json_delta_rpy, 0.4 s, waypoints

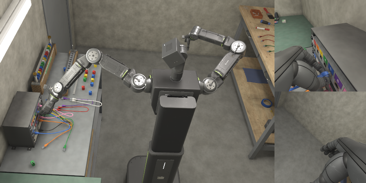R 545 -158 354, 0 0 -100, 100 0 0, 81, tips 13 -10 103, 18 89 104, 3 90 105, -11 90 102, -24 88 86. L 19 812 168, 7 63 -78, 100 -8 3, 4, tips 15 -27 105, 13 -50 106, 5 -38 53, -8 -36 47, -19 -35 42. Base. Camera -1159 343 1588, 70 -7 -71, -2 -100 8

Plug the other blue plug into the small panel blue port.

{"right": {"position": {"x": 0.1, "y": -1.7, "z": -0.2}}, "left": {"position": {"x": 11.4, "y": -32.2, "z": 20.1}, "rotation": {"roll": 0.5, "pitch": 0.0, "yaw": 0.5}, "grip": 0.10, "thumb": {"thumb_x": -1.0, "thumb_y": 4.2, "thumb_z": -0.1}, "index": {"index_x": -0.3, "index_y": -5.2, "index_z": -0.1}, "middle": {"middle_x": 0.0, "middle_y": 1.0, "middle_z": 2.0}, "ring": {"ring_x": 0.0, "ring_y": 1.0, "ring_z": 2.0}, "little": {"little_x": 0.0, "little_y": 1.0, "little_z": 2.0}}, "base": {"forward": 0.1, "left": -0.2, "turn_left": 0.0}}
